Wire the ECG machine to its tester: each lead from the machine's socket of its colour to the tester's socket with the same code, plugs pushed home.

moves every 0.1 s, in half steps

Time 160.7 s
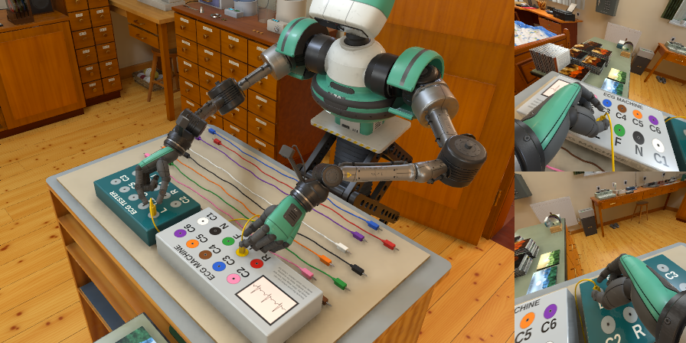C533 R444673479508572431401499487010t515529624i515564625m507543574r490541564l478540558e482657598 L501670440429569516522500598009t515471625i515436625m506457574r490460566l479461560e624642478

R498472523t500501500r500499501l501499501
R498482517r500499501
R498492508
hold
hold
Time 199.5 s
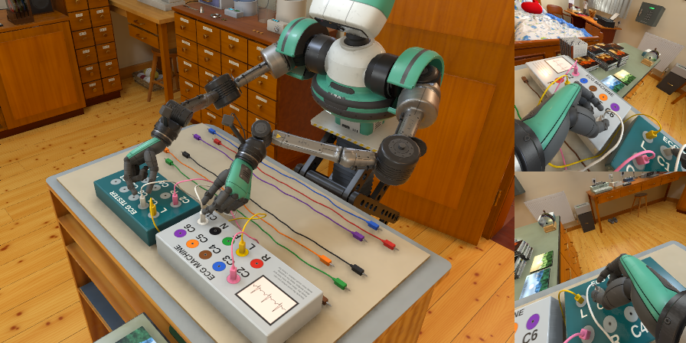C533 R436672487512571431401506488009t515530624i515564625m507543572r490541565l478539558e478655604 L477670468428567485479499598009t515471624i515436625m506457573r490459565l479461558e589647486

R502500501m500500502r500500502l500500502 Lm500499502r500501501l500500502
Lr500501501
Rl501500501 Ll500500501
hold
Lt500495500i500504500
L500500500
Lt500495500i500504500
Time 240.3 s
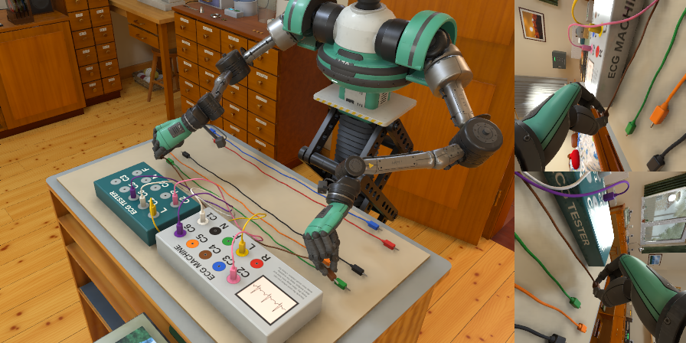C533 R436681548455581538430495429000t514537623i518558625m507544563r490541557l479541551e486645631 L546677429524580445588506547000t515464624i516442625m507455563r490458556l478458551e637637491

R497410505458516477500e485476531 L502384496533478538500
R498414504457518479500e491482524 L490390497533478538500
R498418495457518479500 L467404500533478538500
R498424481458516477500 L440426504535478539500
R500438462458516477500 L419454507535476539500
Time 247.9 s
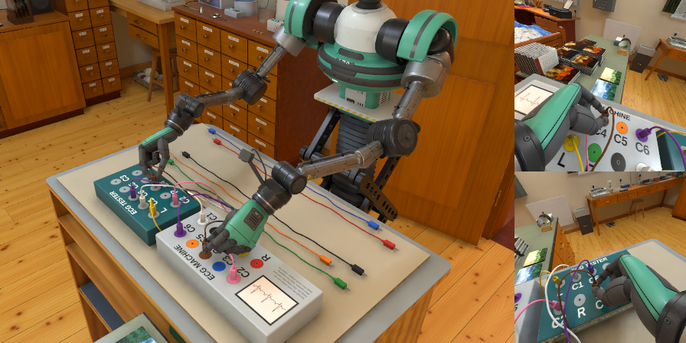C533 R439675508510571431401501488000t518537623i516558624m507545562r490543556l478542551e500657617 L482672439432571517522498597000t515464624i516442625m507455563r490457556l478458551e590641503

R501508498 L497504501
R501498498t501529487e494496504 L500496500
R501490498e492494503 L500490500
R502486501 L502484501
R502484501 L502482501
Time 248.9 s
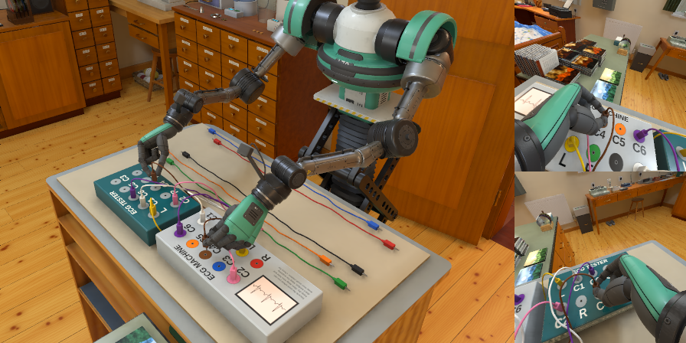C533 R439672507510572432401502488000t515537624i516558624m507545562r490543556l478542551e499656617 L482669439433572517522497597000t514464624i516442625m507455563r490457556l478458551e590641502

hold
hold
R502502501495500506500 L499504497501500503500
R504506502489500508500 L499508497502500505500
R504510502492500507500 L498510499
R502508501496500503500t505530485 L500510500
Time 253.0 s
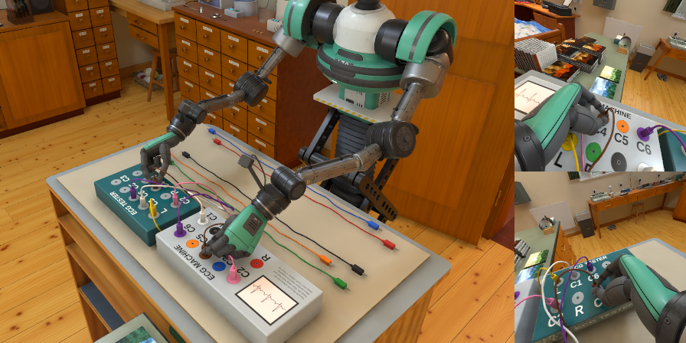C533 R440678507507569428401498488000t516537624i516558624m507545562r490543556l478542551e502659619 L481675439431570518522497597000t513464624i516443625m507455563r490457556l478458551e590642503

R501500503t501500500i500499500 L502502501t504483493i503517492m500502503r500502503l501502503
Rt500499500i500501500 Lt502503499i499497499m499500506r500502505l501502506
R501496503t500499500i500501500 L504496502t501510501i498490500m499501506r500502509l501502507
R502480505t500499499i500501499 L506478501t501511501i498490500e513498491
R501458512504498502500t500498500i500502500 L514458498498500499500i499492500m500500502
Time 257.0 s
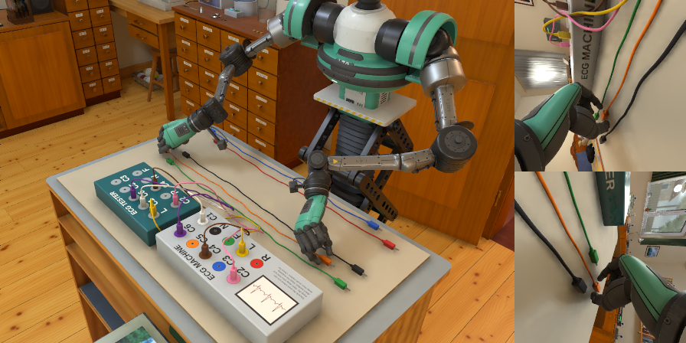C533 R436693573454572552426500433014t515526624i515567626m506543574r490541566l479539560e488645648 L546693452548572450572500569014t515474624i515432625m506457574r490460566l479461559e625643494

L500500500
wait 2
Rt500504500i501494500 Lt500495500i500504500
hold
Rt500504500i501494500 Lt500495500
Rt500504500i500494500 Lt500496500i500504500
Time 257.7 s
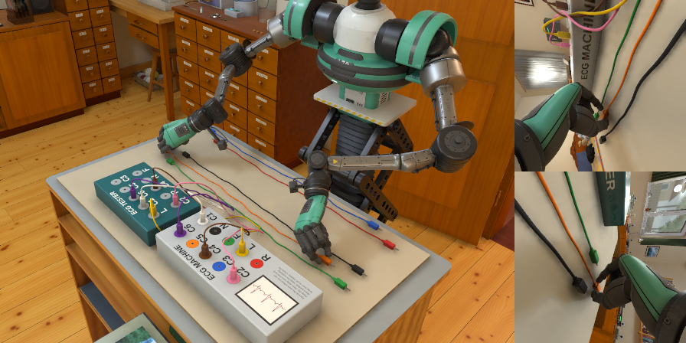C533 R436693573454572552426500433007t515530624i516561626m506543574r490541566l479539560e488645648 L546693452548572450572500569007t515468624i515435625m506457574r490460566l479461559e625643494

Ri500494500 Lt500496500
Rt500504500i500494500 Lt500496500i500504500
Rt500502500i500498499 Lt500496500i500504500
Rt501509497i502489496m500500499r500500499l500500499 Lt500496500i501504500
Rt502520493i504479491m501500497r500500497l500500497 Lt500496499i500504499
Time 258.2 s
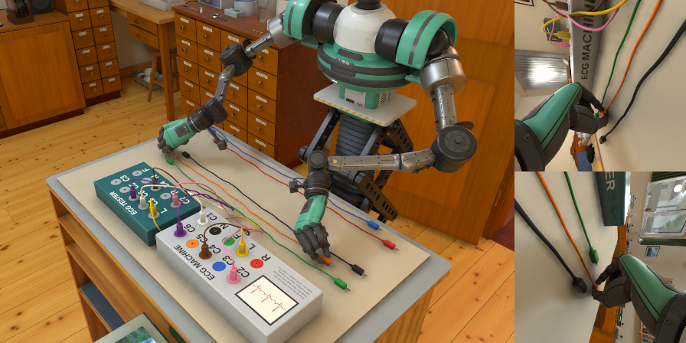C533 R436693573454572552426500433002t515533624i516557626m506543573r490540566l479539559e488645648 L546693452548572450572500569002t515464625i516439626m506457574r490460566l479461559e625643494

Rt503527488i506472486l501500497 Lt501485495i502514495m500500498r500500498l500500498
Rm500500497r500500497 Lt503476489i504523489m500500497r500500497l501500497
Rt503527489m500500497r500500497l501501497 Lt503473488i505526488m500500497
Rt503526489m500500497 Li503527488m500500497r500500497l501499497
Rm500500497r500500497l500500498 Li501527487m500500497r500500497
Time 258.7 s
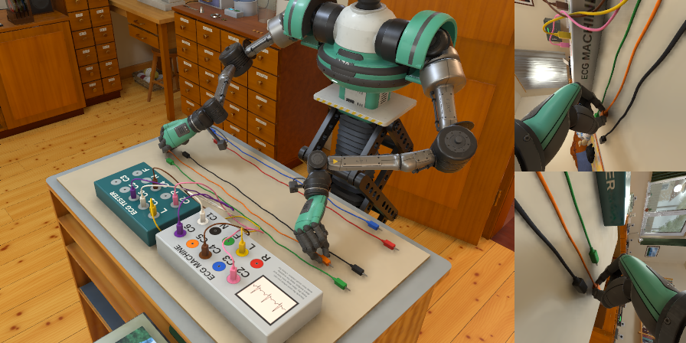C533 R436694573454572552426500433000t515534624i516556625m507543568r491540561l479540555e488645648 L546693452548572450572500569000t513461624i517440625m506457570r490460562l479460556e625643494

Rm500500497r499500497l500500498 Lt506475489m500500497l500500498
Lt507475488m500500497r500500497l500500498
Rm500500497r500501497l500501498
Lt507474488m500500497r500499497l500499498
R500486500 L500484500499500502500
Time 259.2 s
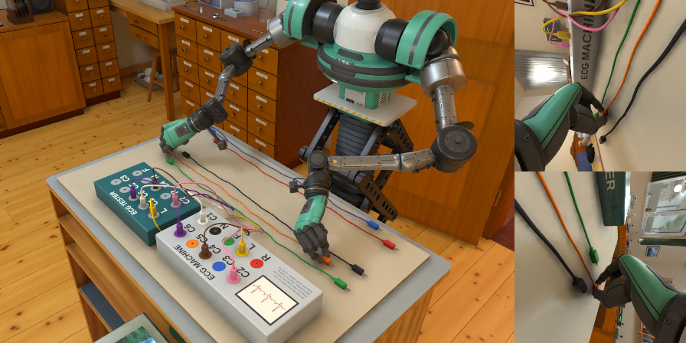C533 R436693573454572552426500433000t515534624i516556625m507544564r490541557l479540552e488645648 L546692452548572450572500569000t515462624i516441625m506457566r491459558l479460553e625643494

R500464500498500499500m500501498r499501499l500501499 L500458500500498504500
R497436496489504495500 L496428498504492515500i505526488m500499498r499499499l500499499
R494410490475508488500 L488406492508482530500
R488398483463512484500r500501499 L480396490511476541500
R484400477459514483500 L477398489511474545500m500499499r500498499e492480489
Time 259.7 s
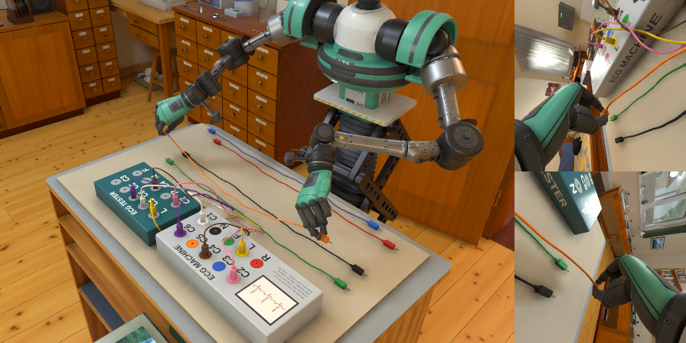C533 R435674570464585538421494439001t515534624i516556625m507545563r490542556l478541551e486640651 L543671451535585460561512579000t516462624i516441625m506455563r490458556l478458551e626640492

R483408470459514480500 L468406489511472545500e480484490
R482414460459514480500 L457414488511472545500
R480430446459514480500 L442432492511474545500
R478448431458514482500 L427450494511474545500
R478466421458514482500e496506440 L416468495511474545500
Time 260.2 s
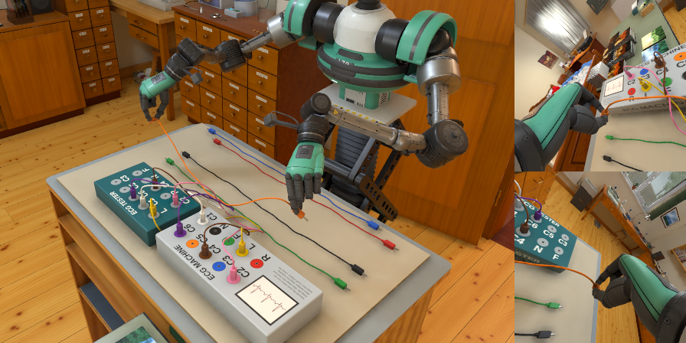C533 R430656555484598506412489454001t515534624i516556625m507545563r490542556l478541551e483639642 L527654449504597475531523592000t516462624i516441625m507455563r490457556l478458551e616638491

R478480416459514483500 L411480497511472547500
R479486414459514483500 L411486497511472547500
R480490413458514482500 L410488499511474547500
R480488413457514484500 L410488499511474547500
R480490413457514484500 L411490499511474547500e436494527
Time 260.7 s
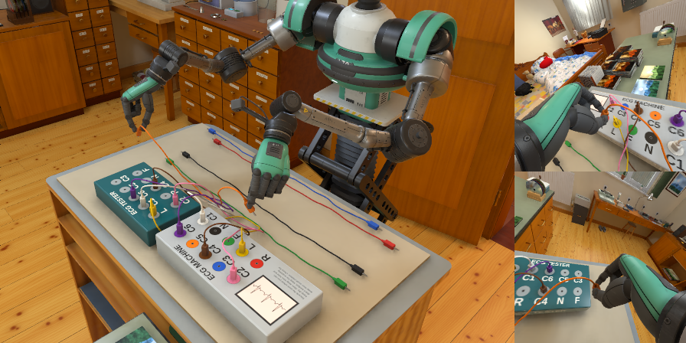C533 R425652530500596470405490469001t515534624i516556625m507545563r490542556l478541551e484641625 L501650449468593482498519598000t516462624i516441625m507455563r490457556l478458551e597640498

R480492413457514484500 L411490499511474547500
R480494413457514484500 L409490500511474547500
R480510417458514482500 L411502501511472547500
R480534426458516482500 L416522499511472547500t503474489
R484560446465514485500 L434548499509476542500
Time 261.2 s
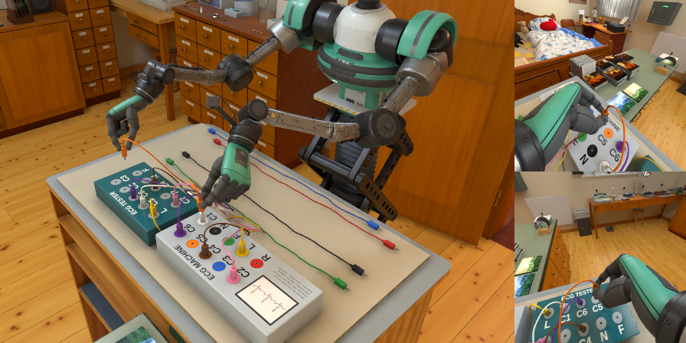C533 R421655507509577437401499484001t515534624i516556625m507545563r490542556l478541551e489641609 L477652449437574478469501595000t516462624i516441625m507455563r490457556l478458551e580637507

R490576471476510491500 L461572497505482531500
R494574490487506496500 L484578497504490520500
R496560498 L495566497
R499540502 L499542497
R499522502499500502500 L501524498
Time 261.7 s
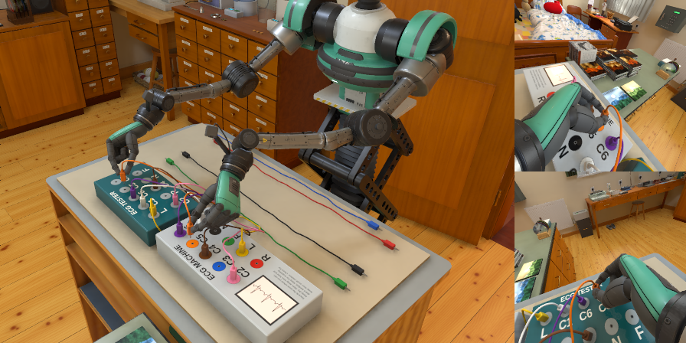C533 R420670504510571430401501487001t515534624i516556625m507545563r490542556l478541551e493646607 L473667448430567475463495593000t516462624i516441625m507455563r490457556l478458551e576639513

L500512500t503473488i505527488
R500504500
L502502501
hold
hold
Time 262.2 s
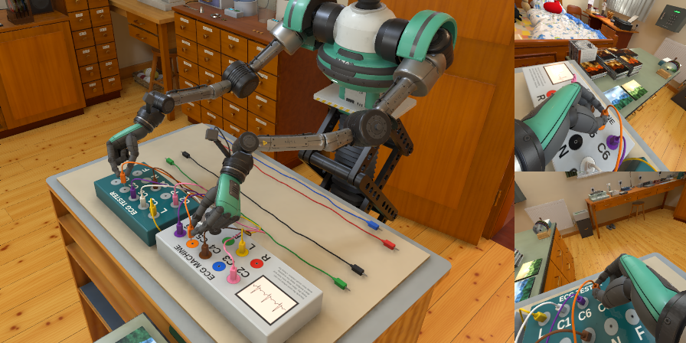C533 R419671504509570430401501487001t515534624i516556625m507545563r490542556l478541551e493646607 L473669448430567475463495593000t515462624i516440625m507455563r490457556l478458551e577640513

L500498500
hold
R499500502497500501500 L501502503498500499500
R497506505493500501500 L502510510493500497500
R497510507493500501500 L502514510491500496500
R498510504t504526489i505473487 L501512507
R499508502 L502510501
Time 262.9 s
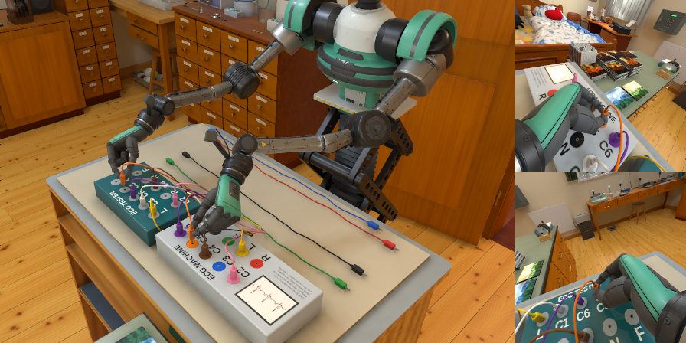C533 R419672505509568427401499487001t515534624i516556625m507545563r490542556l478541551e494647608 L473671449432567472463500593000t515462624i516440625m507455563r490457556l478458551e577641514

R500510500 L500512500
R500510500 L500512500
R503512499 L500512500
R502512501 L503512499
R500510500 L501512498
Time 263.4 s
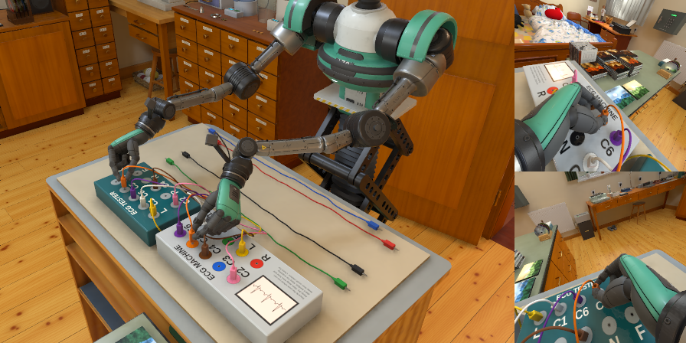C533 R419675505509568427401499487001t516534624i517556626m507545563r490542556l478541551e494648608 L473673449431567472463500593000t515462624i516440625m507455563r490457556l478458551e577641515

R498510499 L501512498
L498508499
hold
hold
hold
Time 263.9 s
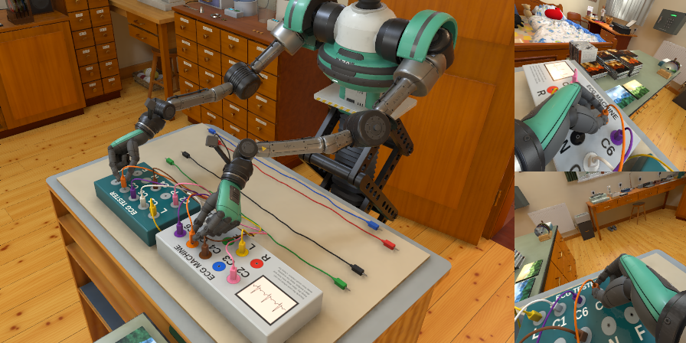C533 R419675505509567427401499487001t516534624i517556626m507545563r490542556l478541551e494648608 L473674449431567472463501593000t515462624i516440625m507455563r490457556l478458551e576641515

R501512498t504533484i506467481 L499508497t504467483i507534482
R501516498t505534483i507465480 L498512499t504465482i507535481
R499522497 L496518498
R500528496 L495526497t505465481
R501530494 L491532500e491490500
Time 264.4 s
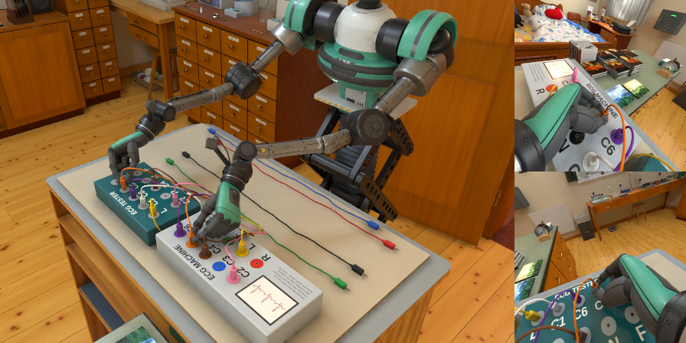C533 R419676505508567426401498487000t518535623i516556626m507545563r490542556l478541551e495648607 L473675449431567472463501593000t515461624i516440625m507455563r490457556l478458551e576641516

R503536495 L493532501e492490498
R502536496 L496530498e496494498
R497534496 L497530496e499498497
R496534494504500495500t501533484i508464479 L497530492e499498497
R496532489 L495530491
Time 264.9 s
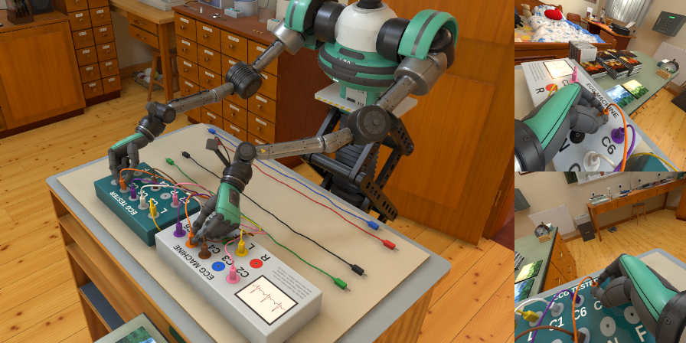C533 R418677505508566426401498488000t520535623i516556626m507545563r490542556l478541551e495647607 L472676449430566471463501593000t517461624i517440625m507455563r490457556l478458551e576639514

R499530488 L493528492
R502530487 L490528493
R503530490 L492528494e494492499
R501530494 L495530496e500496496
L497530496
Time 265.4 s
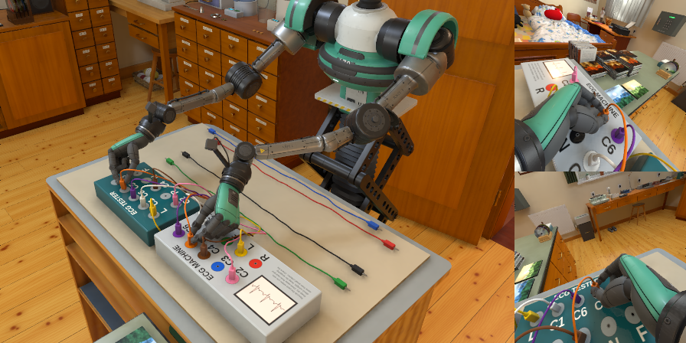C533 R419677505508566426401498488000t520535623i516556626m507545563r490542556l478541551e495647606 L472676449431566471463501593000t517461624i517440625m507455563r490457556l478458551e575638513

R501530494
hold
hold
R502516496 L500514496
R503502499e495502511 L504500497
R503496499 L505494498
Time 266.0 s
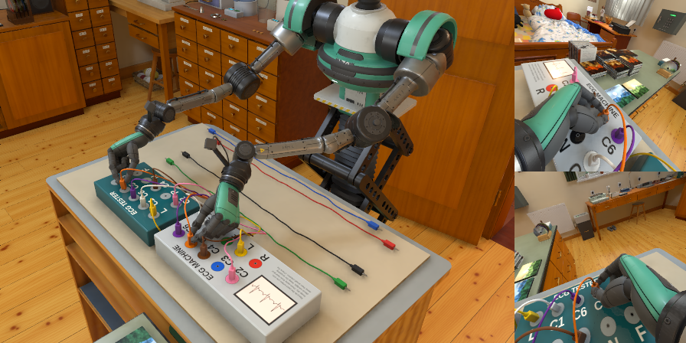C533 R419677505508567427401499488000t519535623i516556626m507545563r490542556l478541551e494648608 L472675449431567472463501593000t516461624i516440625m507455563r490457556l478458551e576639512

R504492500 L505492498
R504492502 L505492498
hold
R502494501t504534483 Lt505465481i507536480
hold
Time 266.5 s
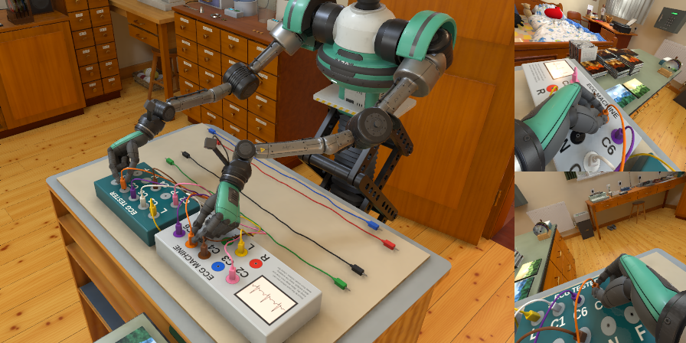C533 R419676505509568427401500488000t517535623i516556626m507545563r490542556l478541551e494648609 L472675449432568473463500593000t515461624i516440625m507455563r490457556l478458551e577639512

hold
R504502500 L502498501
R506508501 L500500500
R505510503 L500502500
R501508503
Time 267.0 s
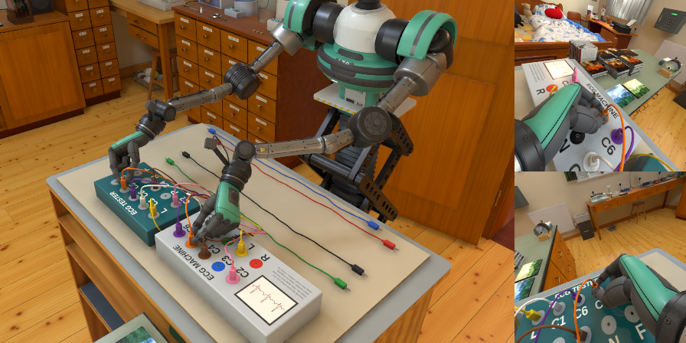C533 R419676505509567427401499488000t517535624i516556626m507545563r490542556l478541551e494648609 L472675449431567472463500593000t515461624i516440625m507455563r490457556l478458551e577639512

hold
R503508499
hold
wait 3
Rt505534482i508465479
L500504500
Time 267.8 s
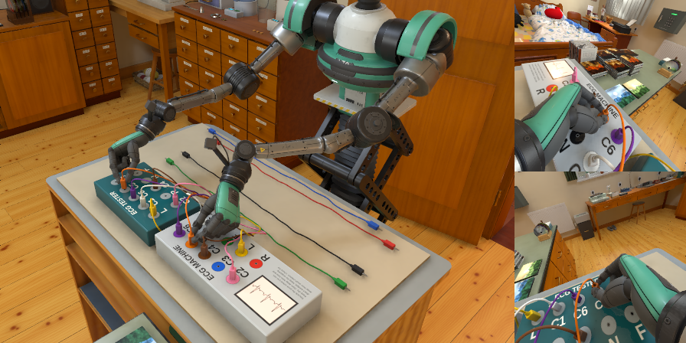C533 R419676505509567427401499488000t518535623i516556626m507545563r490542556l478541551e494648608 L472675449431567472463500593000t515461624i516440625m507455563r490457556l478458551e577639512

hold
hold
R502504501t502518493i503481492 Lt504468484i506533483m500500501r500500501
R500500500t499500500i500499500 L500502500t502484493i503520492m500501505r500501502l500500502
R500498500t500499500i500501500 L500500500t500502499i500503498m500501508r500501505l501503505
R502494501t500499500i500501500 L501494498t499509501i499496500m500501509r500502505l500502504
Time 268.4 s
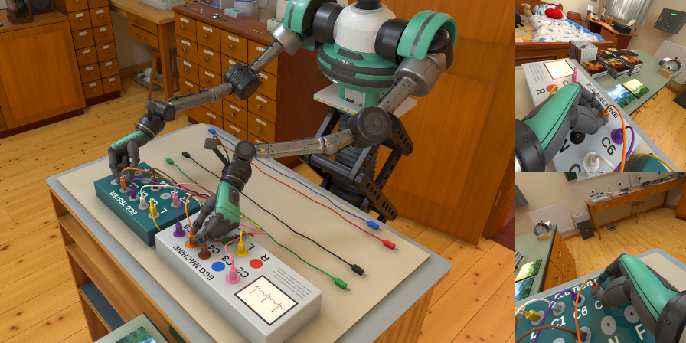C533 R419676505509568427401499488003t518533624i516558626m507545563r490542556l478541551e494648608 L473675449432567472463500593000t515463624i516440625m507456567r490458558l478459553e577639512

R504482500t501499499i500501499 L499478497t500508501l500501503
R504472500t501498499i500502499 L499464497t500507501i499495501m500501503r500500502l500500502
R504478500t499495500i499506499m500499504r500500503l500500502 L501472498t500502500m500500502r500500502
R504492502t498497501i499505500r500499504l500499503 L502488501i500498500r500500502l501500502
Rt497499501m500499508r500497504l501498506 Li500501500r500500502
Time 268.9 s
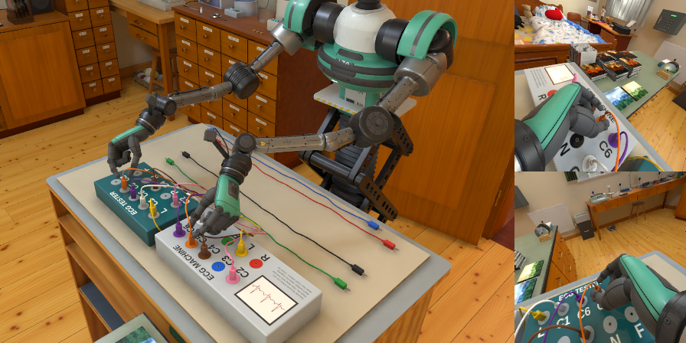C533 R420672505509568427401500488009t517529623i515563625m507544566r490542559l478541553e494648609 L472670449431567472463500593010t515471624i515435626m507456574r490459563l478461558e577638511

Rr500499505 Lr500500502l500500502
Rt498502500i500498500m499500507r500499506l501499505
R500500500t500504500i501495500 Lr500501501l500500501
Rt500504500l500500502 Lr500501501
Ri500495500
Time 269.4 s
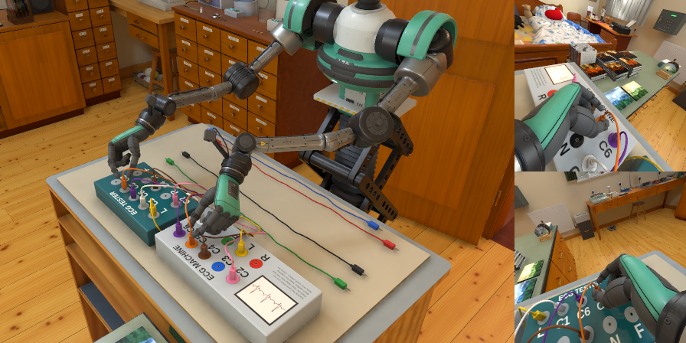C533 R420672505509568427401500488004t515533624i516560625m506543574r490540566l479539559e494648609 L472670449431567472463500593010t515471624i515436626m507456574r490460565l478461559e577638511

Rt500503500i500495500
Rt500503500i501495500 L500500500
Rt500503500i501495500
Rt500503500i501495500
Rt499503500
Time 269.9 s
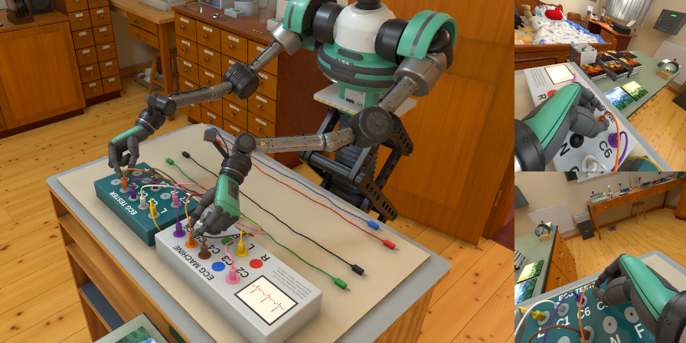C533 R420672505509568427401500488000t515537624i517554626m506543574r490540566l479539560e494648609 L472670449431567472463500593010t515471624i515436626m507456574r490460566l478461560e577638511

Rt500504500i500499499
Rt500504500
R500502500t500504500
R500506500t500503499i500495499
R503512499t501509497i502489496m500500498r500500499l500500499
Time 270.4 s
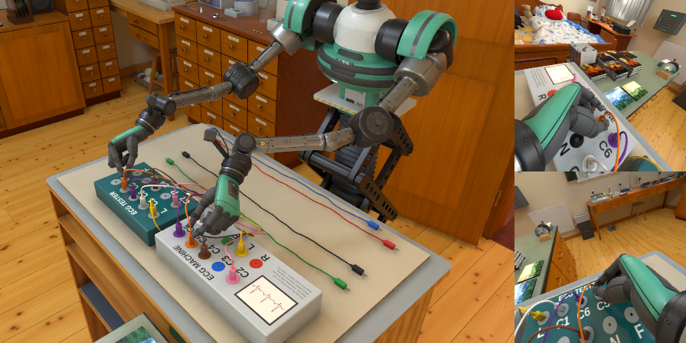C533 R420672505509568427401500488000t515539625i517550625m506543574r490540566l479539560e494648609 L472670449431567472463500593010t515471624i515436626m507456574r490460566l478461560e577638511

R503518499m501500497r500500497l500500497
R503526499m501500497
R502534501t501509497i501491496m500500497r500500497l501500497
R506542501m500500497r500500497l501501498
R506546501m500500497r500501498
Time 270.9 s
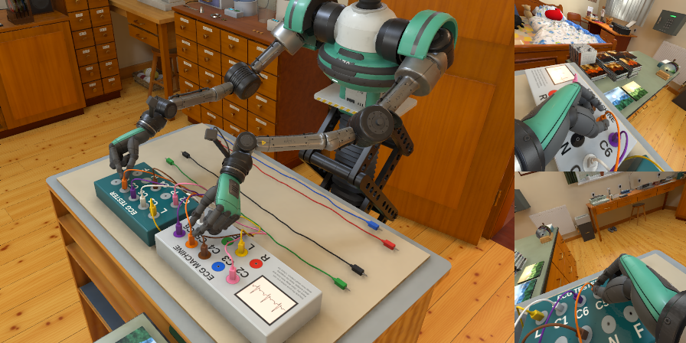C533 R420673506508566425401498488000t517540624i518550625m506543570r490540562l479539556e494649609 L473669449431567472463500593010t515471624i515436626m507456574r490460566l478461560e577638511

R504548502t499510497i501489496r500501498l500501498
R498548504t499511496i501488495m500501498
R496544498t500512496i502487495m500501498r500501498l500501498
R497544492t499510497i502490496
R502538487t499509497i501491497
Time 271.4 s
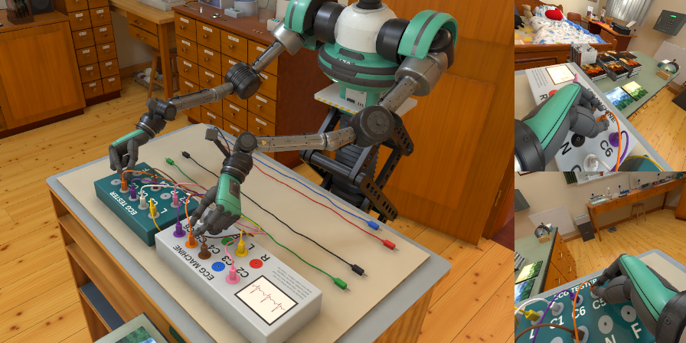C533 R419676507508566426401498488000t515539625i519548625m506544566r490541559l479541553e494649609 L473670449431567472463500593010t515471624i515436626m507456574r490460566l478461560e577638511

R509532486t501511496i500491496
R509534491t502513496i501490496
R507532495t502514496i501489496m500500499
R507532495t502515495i501488495r500501499
Rt502516494i502487494m500500498l500500499
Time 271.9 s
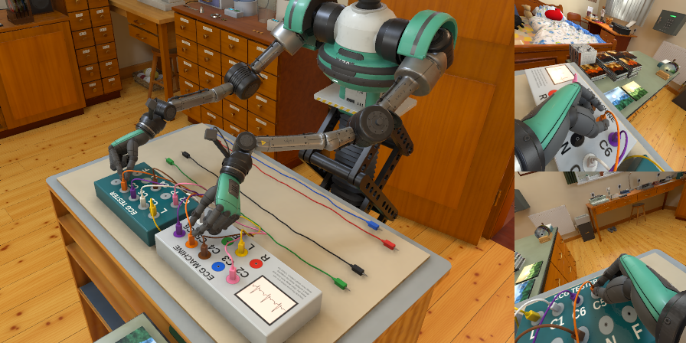C533 R419675506508566425401498488000t514539625i517548624m506544566r490542559l479541553e494649609 L473670449431567472463500593010t515471624i515436626m507456574r490460566l478461560e577638511

Rt503517494i503486494r499501498
Rm500501498l500500498
R508532493
R508526493t503510497i502493497m500500502r500500501l500500501
R507516490t502499499i499506500m500500506r500499504l501498503
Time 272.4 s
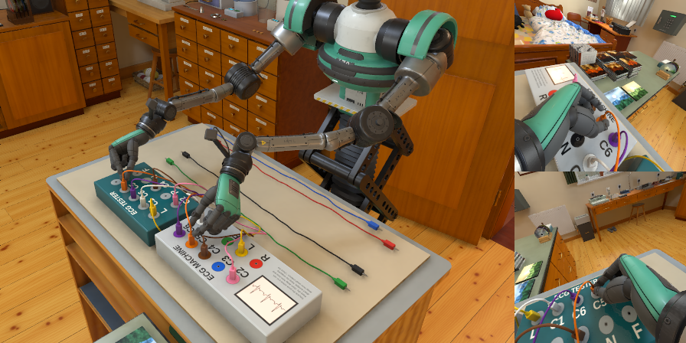C533 R419675507508566426401498488000t513539624i517548625m506545564r490542557l478541551e494649610 L473670449431567472463500593010t515471624i515436626m507456574r490460566l478461560e577638511

R507506490t502491500i498515501m500498509r500498508l501497506
R507496490i497515500m500499508l501498506
R504488495t501491501i498515501m500500502r500499505
R501480507t500496500i498511500m500500502l500501503
R497472521t500499500i500503500
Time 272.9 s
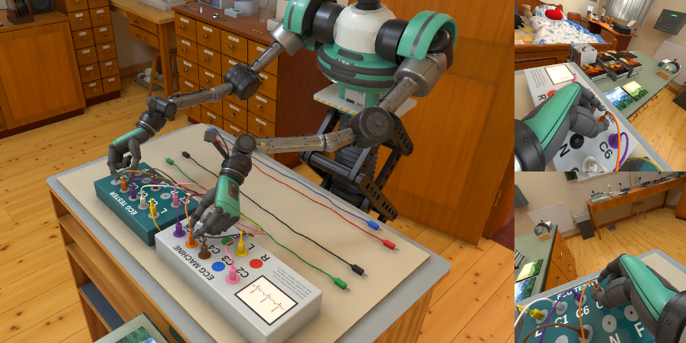C533 R420673506509568427401500488010t515530625i515566625m507544573r490540566l479539559e494649610 L473670448432567472463500593010t515471624i515436626m507456574r490460566l478461560e577638511

R497474525i500498501
R497482521i500497501
R499492511i500497500
hold
hold
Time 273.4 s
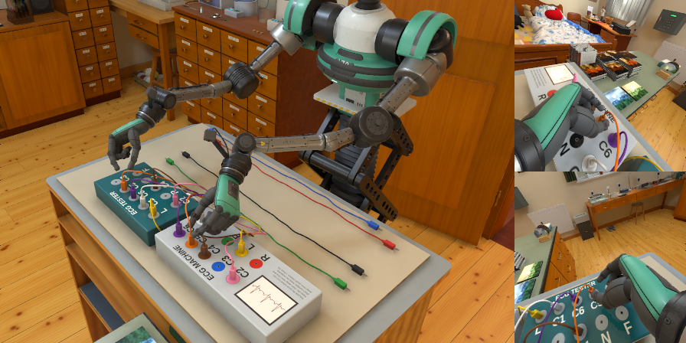C533 R419669510509568427401500488009t515530624i515564625m507543574r490540566l478539560e493650613 L472670449431567472463500593010t515471624i515436626m507456574r490460566l478461560e577638511

hold
R510496516t500497500i500503500 Lt500502500i500498500
R523494535502498501500e503518544 Lt500503500i500497500
R535490557514494507500t500497500i500503500e498518564
R544486566527490513500e495510566 L502496501
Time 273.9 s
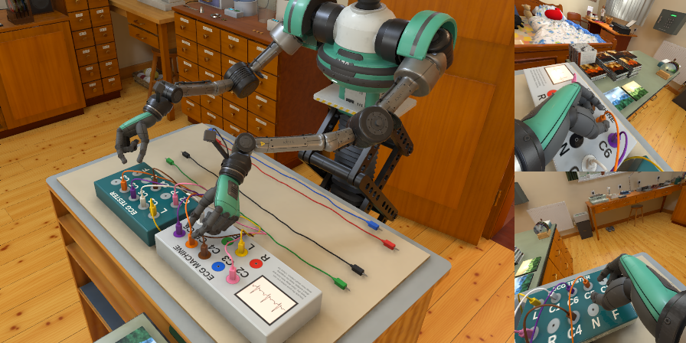C533 R424668519508573432401497485013t515527624i515567625m507543574r490540566l478539560e494652621 L472670449431567472463500593014t515473624i515434626m507456574r490460566l478461560e577638511

R545486564537488516500 L502494501
R539488557541486517500 L506488501
R537490551542486518500 L517480506
R537490551544486519500 L533466514501500498500
R539488552545486517500 L550438524497506488500e550512464
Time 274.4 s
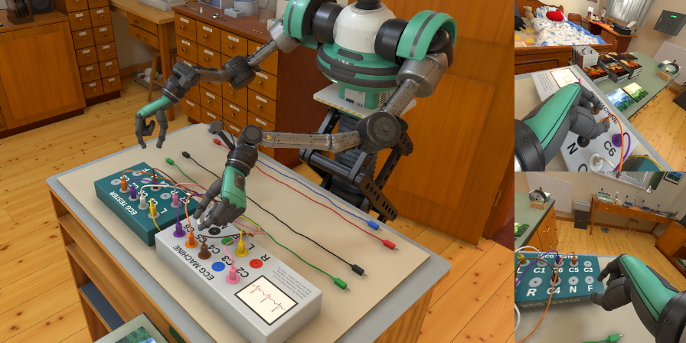C533 R434665535500593463405488471014t515526625i515567625m507543574r490540566l478539560e491651634 L477664451432568473463501593014t515474624i515433626m507456574r490460566l478461560e582640509

R538488554545486517500 L564418529492514474500
R538488554542486518500 L577430519490522462500
R537490551542486518500 L586460506490526455500
R537492551544486519500 L592486493490528451500
R537492551544486519500 L594502485489528450500
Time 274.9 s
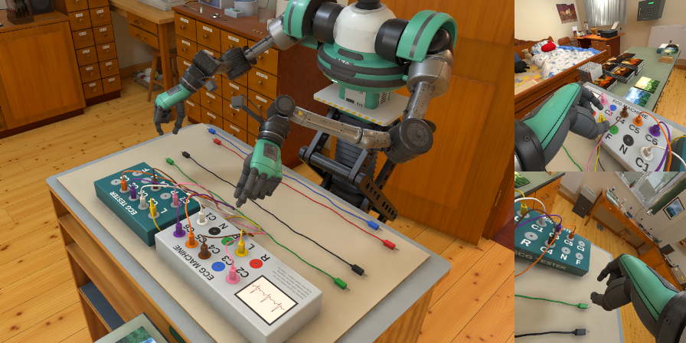C533 R444663550485599500412486455014t515526625i515567625m507543574r490540566l478539560e488646641 L500653454456587478487518597014t515474624i515433626m507456574r490460566l478461560e598640497

R539494552543486516500 L595510483489528450500e576484461
R537500551543488516500 L595512483489528450500e575478465
R535516548544488519500 L593510483489528450500
R531534542544486519500 L592510484489528453500
R524554529545486517500 L594512485489528453500
